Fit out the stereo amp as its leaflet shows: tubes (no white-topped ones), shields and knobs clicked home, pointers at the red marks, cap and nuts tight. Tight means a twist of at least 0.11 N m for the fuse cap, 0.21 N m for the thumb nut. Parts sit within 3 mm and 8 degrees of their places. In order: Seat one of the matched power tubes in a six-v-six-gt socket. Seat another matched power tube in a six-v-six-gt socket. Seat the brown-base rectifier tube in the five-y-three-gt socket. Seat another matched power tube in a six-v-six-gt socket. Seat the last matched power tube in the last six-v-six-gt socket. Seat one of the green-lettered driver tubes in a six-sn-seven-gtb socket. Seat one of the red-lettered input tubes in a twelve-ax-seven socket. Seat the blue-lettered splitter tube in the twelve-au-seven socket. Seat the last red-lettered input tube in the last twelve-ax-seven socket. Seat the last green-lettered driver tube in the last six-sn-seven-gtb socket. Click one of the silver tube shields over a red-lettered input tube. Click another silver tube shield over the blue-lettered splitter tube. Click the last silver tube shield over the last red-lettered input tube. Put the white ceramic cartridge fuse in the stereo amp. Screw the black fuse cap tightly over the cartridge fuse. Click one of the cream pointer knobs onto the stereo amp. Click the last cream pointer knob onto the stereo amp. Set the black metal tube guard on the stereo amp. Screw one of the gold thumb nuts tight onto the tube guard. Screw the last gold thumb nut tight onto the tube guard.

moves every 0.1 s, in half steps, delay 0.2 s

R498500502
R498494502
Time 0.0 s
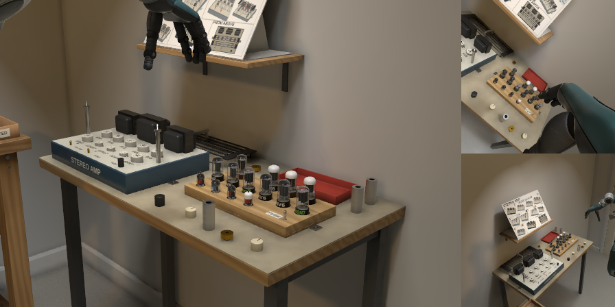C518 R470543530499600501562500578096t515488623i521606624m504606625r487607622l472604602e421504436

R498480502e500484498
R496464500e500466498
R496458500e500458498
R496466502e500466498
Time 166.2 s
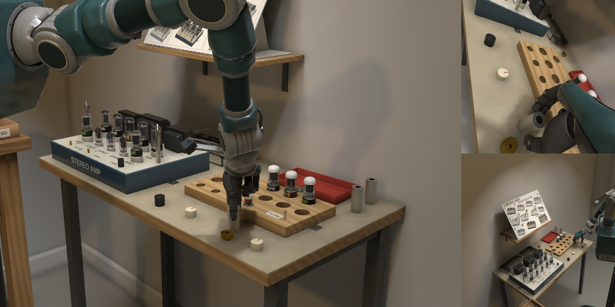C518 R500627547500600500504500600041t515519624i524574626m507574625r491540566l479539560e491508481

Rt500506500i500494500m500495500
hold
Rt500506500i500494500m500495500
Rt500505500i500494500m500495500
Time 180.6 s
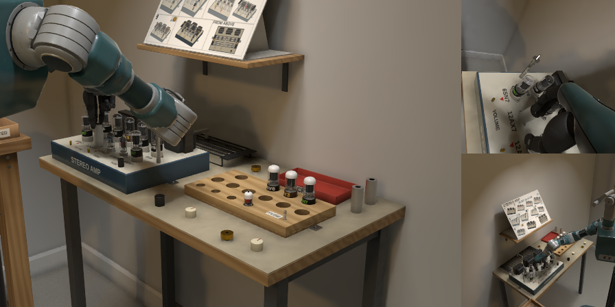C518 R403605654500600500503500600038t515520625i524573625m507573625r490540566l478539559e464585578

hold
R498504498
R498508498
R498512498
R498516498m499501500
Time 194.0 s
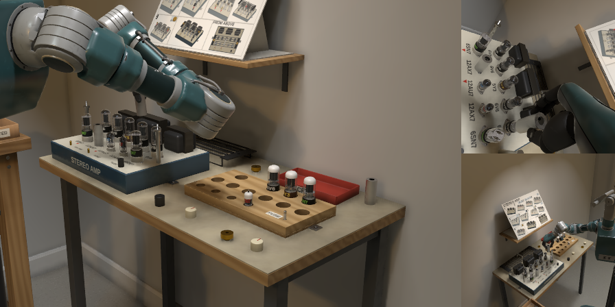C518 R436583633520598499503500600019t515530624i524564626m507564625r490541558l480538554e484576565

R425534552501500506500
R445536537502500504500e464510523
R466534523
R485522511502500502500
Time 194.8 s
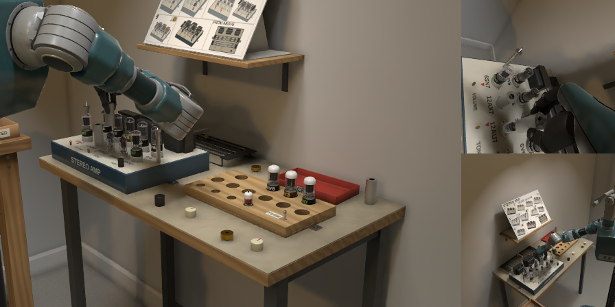C518 R414594649514599500503500600019t515530624i524564626m507564625r490541558l480538554e468581578

hold
hold
R498502498
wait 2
R496498500
hold
R496506498502500502500
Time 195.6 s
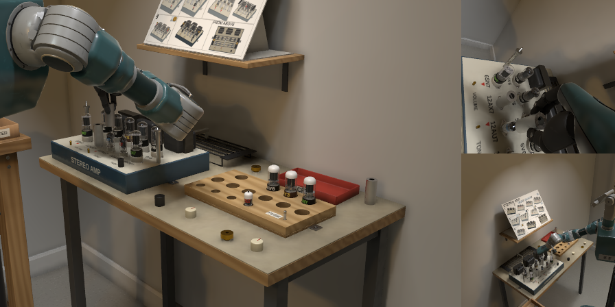C518 R414594649514599500503500600019t515530624i524564626m507564625r490541558l480538554e468581578

R498520498504500504500
R498534498
R498544498502500500500
R496546498502500500500
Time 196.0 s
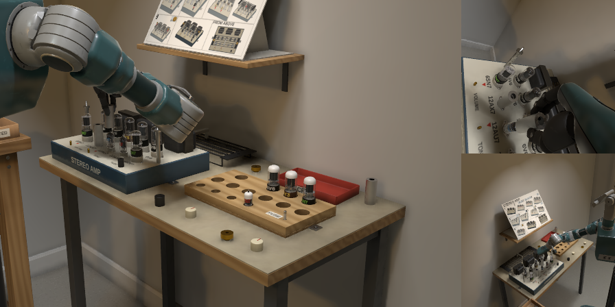C518 R414596649512599501503499600019t515530624i524564626m507564625r490541558l480538554e468583576

R498544498
R498536498
R498526500
R496516500
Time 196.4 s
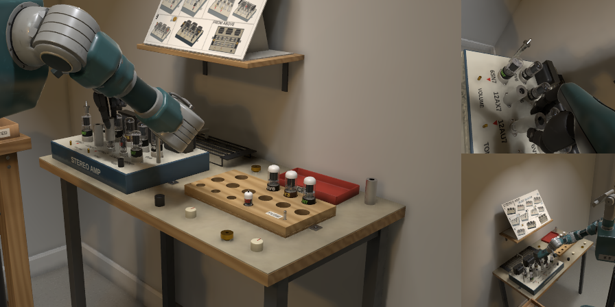C518 R414605649512599502503497600019t515530624i524564626m507564625r490541558l480538554e468587572

R498510498
R498506498
R498502500
R498502500
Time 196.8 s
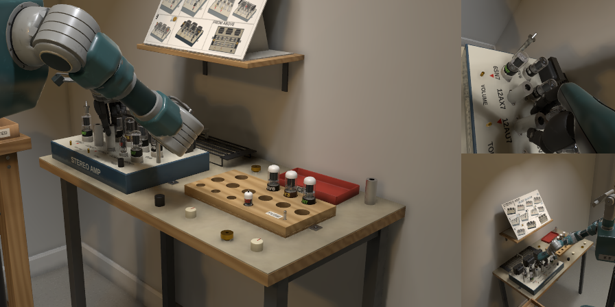C518 R414610649512599502503497600019t515530624i524564626m507564625r490541558l480538554e468589570

R496502498
R496502498
R498502500
R498504500
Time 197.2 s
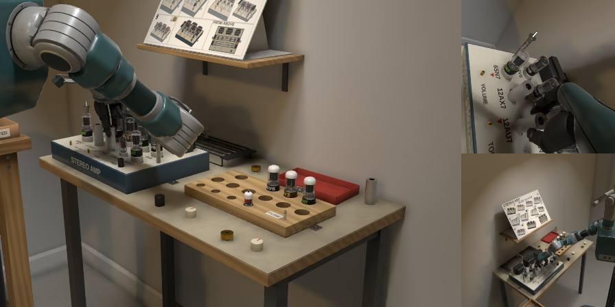C518 R414610649512599502503497600019t515530624i524564626m507564625r490541558l480538554e468589570

hold
hold
hold
R498500498
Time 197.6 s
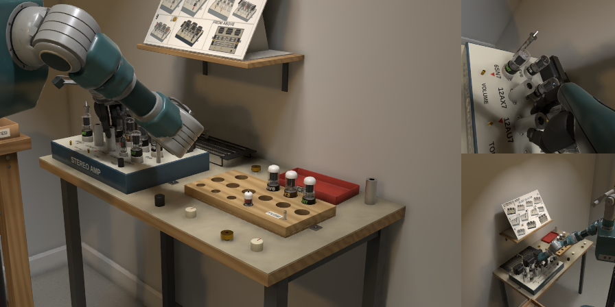C518 R414611649512599502503497600019t515530624i524564626m507564625r490541558l480538554e468589570

R498506498
R498510500
R498512500
R498514498
R498518498
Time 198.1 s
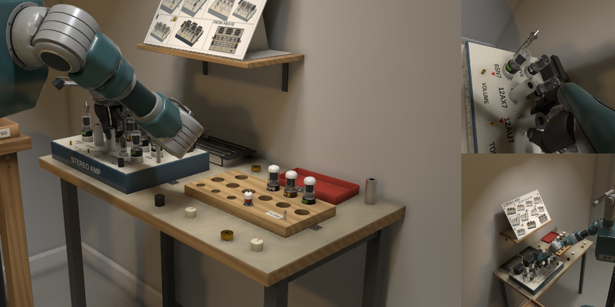C518 R414612649512599503503497600019t515530624i524564626m507564625r490541558l480538554e468589569

R498522498
R498524496
R498516496
hold
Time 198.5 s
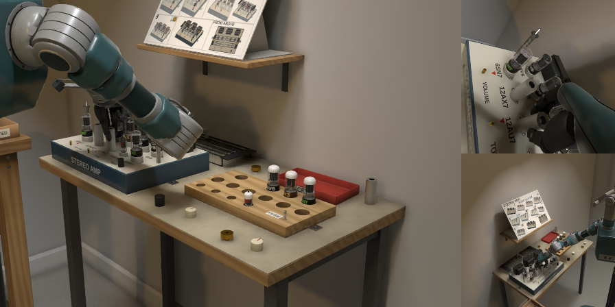C518 R414613649512599503503497600019t515530624i524564625m507563625r490541558l480538554e468590569

hold
hold
R496502498t502515495i499492497m500492497l499500500
R496500498t500499500i500501500m500499500l500500501
R498498498m500501500l501500500
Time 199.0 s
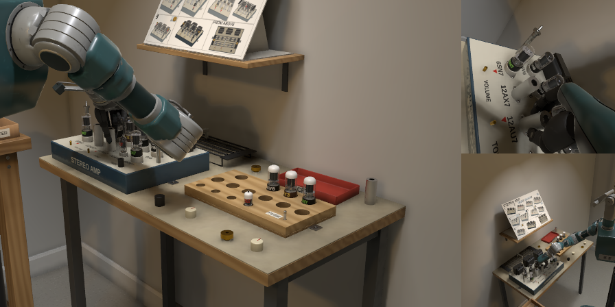C518 R414615649512599503503497600018t515531624i524563625m507563625r490541558l480538554e468591568

Rt500498500i500502500m500501500l501500500
Rt500499500i500502500m500502500
R496498498t500498500i500502500m500502500
R496486498t500492500i500508500m500508500r500500502l500500502
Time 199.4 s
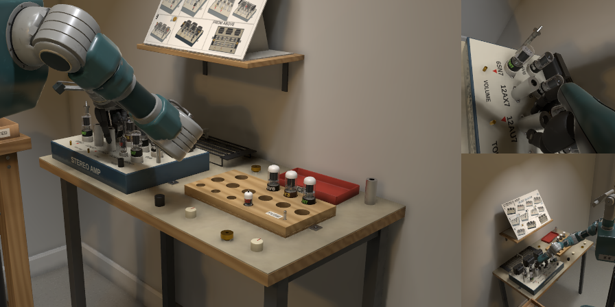C518 R414615649512599502503497600023t515528624i524566625m507565625r490541558l479538554e468591568

R496472500t500493500i500506500m499507500r500498503l500500503
R498464500t500496500m499504500r500499505e507482517
R498462500r500500504
R498462500r500501503l501501501
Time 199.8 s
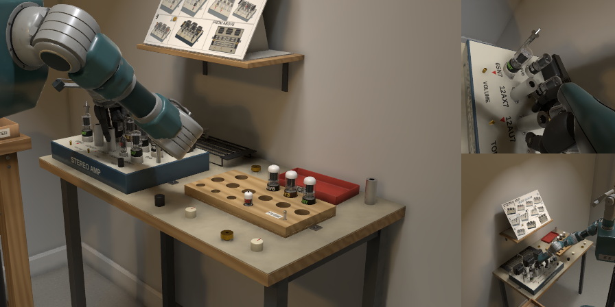C518 R414612649512599502503497600036t515522624i524572625m507572625r490540560l479538556e468590569

R496466498500500502500r500501503
R498480482497500510500r500500502l500501501
R499494468497500516500r500500502l500500501
R501506470499500516500l500500501
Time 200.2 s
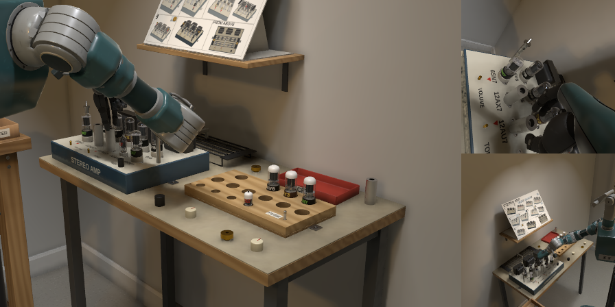C518 R414604649511599502503497600037t515521624i524573625m506573625r490540564l479538558e469587572

R498512480499500512500l500500501
R497510490
hold
hold
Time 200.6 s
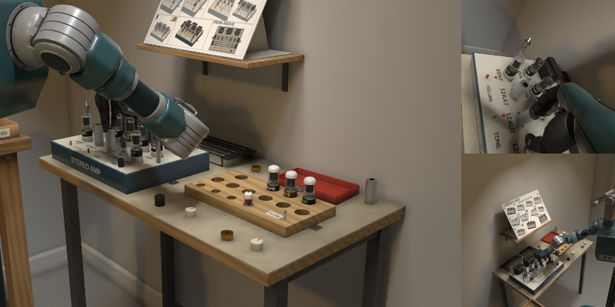C518 R414605643500600501503499600037t515521624i524573625m506573625r490540566l479538559e471589566

R498500498
hold
hold
hold
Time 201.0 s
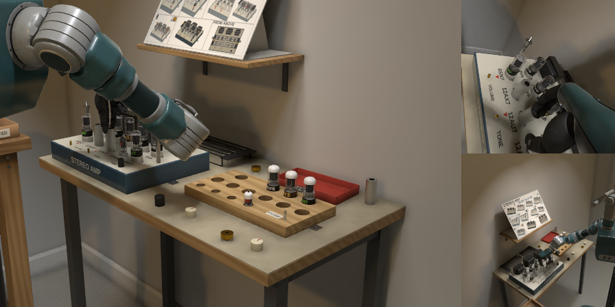C518 R414605643500600500503500600037t515521624i524573625m506573625r490540566l478539559e471589566

R498504500
R498508500
R498512498
R498516498m500501500
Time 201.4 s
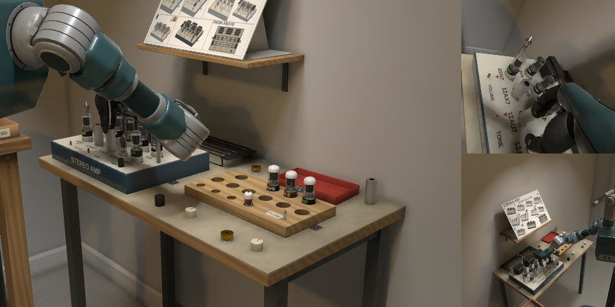C518 R414605643500600501503499600037t515521624i524573625m506572625r490540566l478539559e471589566

R498520498
R498522498
Rm500503501
R500520496
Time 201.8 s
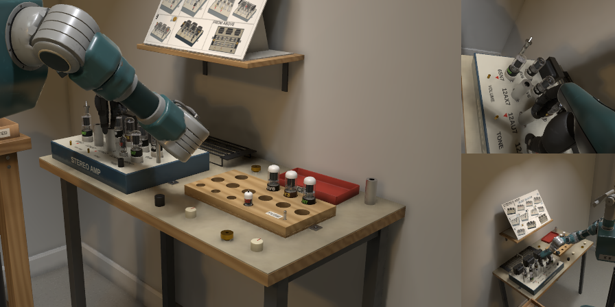C518 R414606643499600502503498600036t515521624i524572625m506571624r490540566l478539559e471590565

Rm501504502
Ri500502501
Rt500498500i499504501m501506502
R498510496i499505501
R498500496i499505502m500507503
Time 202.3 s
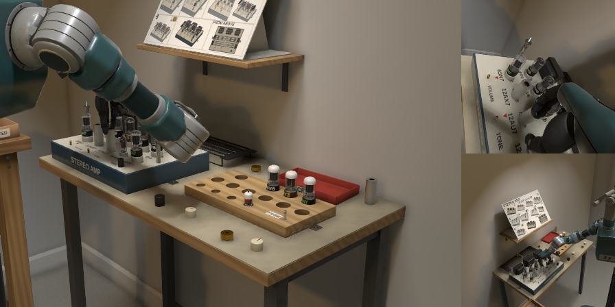C518 R414606643499600503503497600036t515521624i524572625m506571624r490540566l478539559e471590565

R498498500
R500496500i500503501
R509480493
R519458486498500498500i500499499m500503500
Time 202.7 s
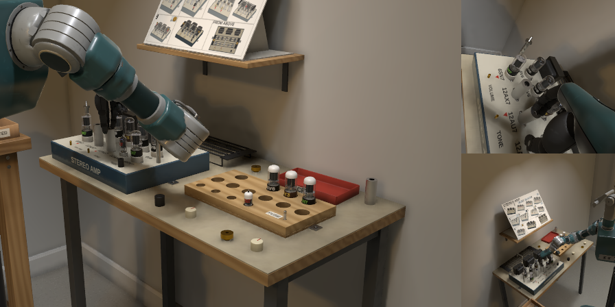C518 R414605643500600501503499600042t515519624i523576626m506575626r490540566l478539559e471590566

R545448472499502494500i500498499m500498499
R568454458499502490500i500498499m500497498
R584468451499500490500m500497499e563468447
R589478449499500490500e564466433
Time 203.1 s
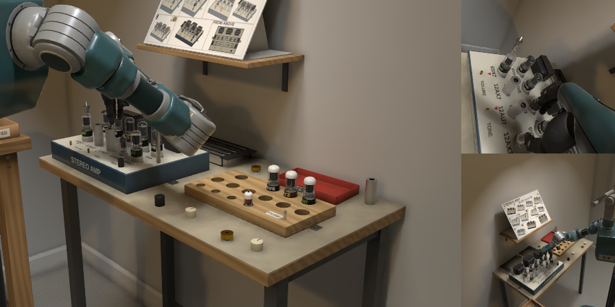C518 R419598640502600500504500600043t515519624i523576626m506578627r490540566l478539559e475587565

R591486449499502488500m500499500
R590492451499502488500
R592496454499500490500
R594498456499500490500
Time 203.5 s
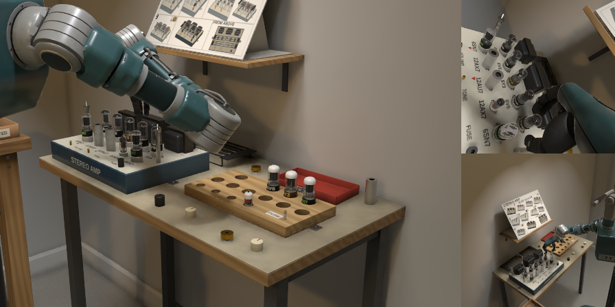C518 R439593629510600500505500600041t515519624i523575625m506575625r490540566l478539559e488580551

R594502456499500488500
R594504458499500488500
R596506460499500490500
R596508462499500490500
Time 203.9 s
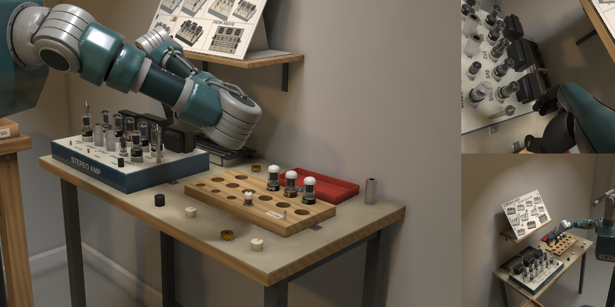C518 R463593619518598499505500600041t515519624i523575625m506575625r490540566l478539559e498572532

R597510464499500490500
R597510466499500490500
R597512466501500490500
R597514466501500490500
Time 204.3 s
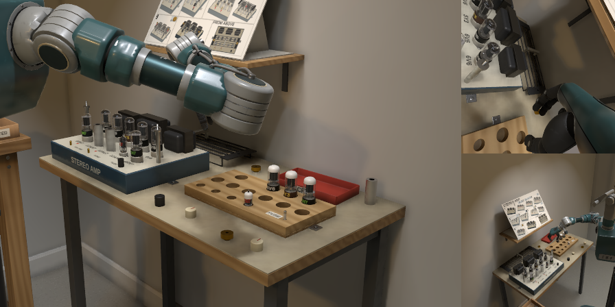C518 R483595612524597499505500600041t515519624i523575625m506575625r490540566l478539559e502559513

R597514468499500490500
R597512470499500492500
R599512470501500492500
R599514470501500490500
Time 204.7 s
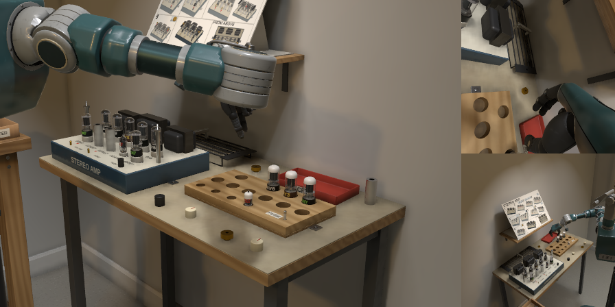C518 R507599604532595498505500600041t515519624i523575625m506575625r490540566l478539559e503546500

R599514470501500490500
R599514470499498492500
R601514472499498492500
R599516472501500492500
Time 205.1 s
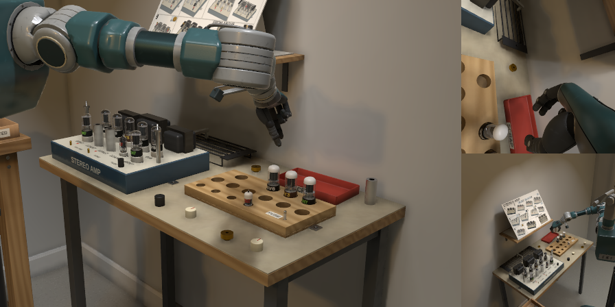C518 R530602598537593498505500600041t515519624i523575625m506575625r490540566l478539559e502537496

R599516472501500490500
R599514472499500490500
R599516474499500492500
R599518474501500492500
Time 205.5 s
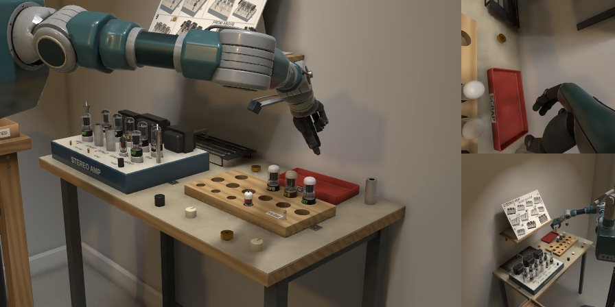C518 R553606593543590498504500600041t515519624i523575625m506575625r490540566l478539559e502538496

R597522474501500492500
R590526476499500492500e503550540
R568530482499500492500e501548540
R541530487e499542534
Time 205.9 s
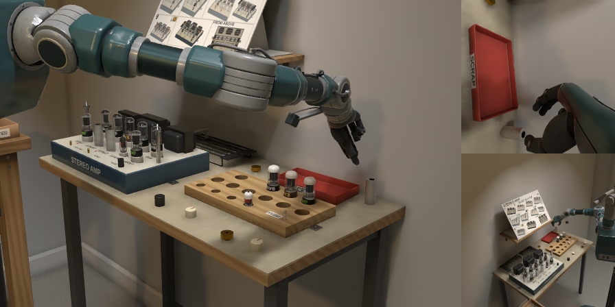C518 R575611588547588498504500600041t515519624i523575625m506575625r490540566l478539559e503547501

R517522491e496528520
Re499512510
hold
hold
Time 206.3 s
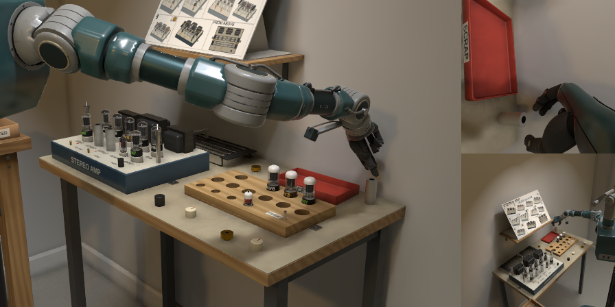C518 R584616586549587498504500600041t515519624i523575625m506575625r490540566l478539559e503554507

hold
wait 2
R494496501
hold
hold
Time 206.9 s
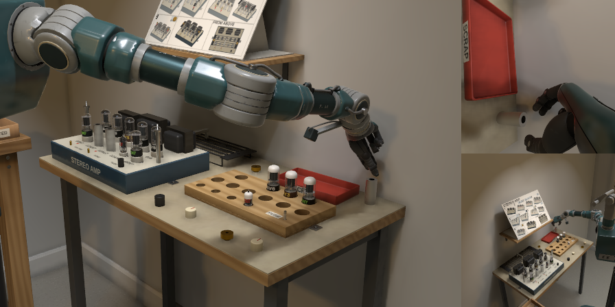C518 R583616586550587498504500600041t515519624i523575625m506575625r490540566l478539559e503554507

hold
R498520500500490498500
R500542500500480498500
R498552500
